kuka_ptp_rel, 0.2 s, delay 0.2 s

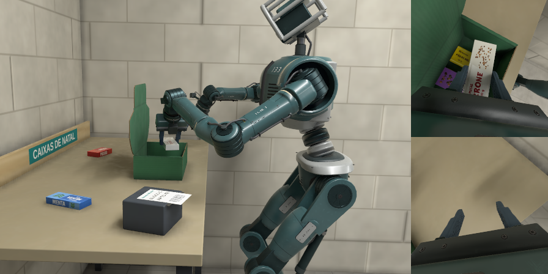R joints 26 76 -33 123 -137 80 71, 449 -403 106, 50 -27 -82, -48 -88 -1, 71. L joints 56 22 -54 94 -111 79 -19, 502 -4 114, 14 -54 -83, -97 -25 0, 48. Torso joints 348. Base. Camera 358 1391 388, 0 -98 -18, -100 -1 2

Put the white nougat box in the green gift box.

R: PTP_REL {A1 0.05, A2 -0.08, A3 -0.02, A4 -0.07, A5 -0.01, A6 0.05, A7 -0.06}
L: PTP_REL {A1 -0.67, A2 -0.35, A3 -0.42, A4 -1.87, A5 -0.41, A6 -1.28, A7 -1.63}
L: GRIP(46.1)
